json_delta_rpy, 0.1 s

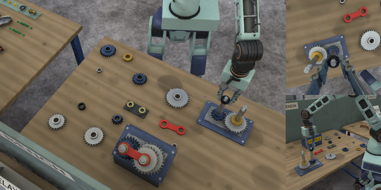R 520 156 179, 0 0 -100, -45 -89 0, 34. Base. Camera 1111 -132 1131, -52 -3 -85, -6 100 0

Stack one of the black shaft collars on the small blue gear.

{"arm": {"position": {"x": 0.1, "y": 0.1, "z": -13.3}, "grip": 0.17}}
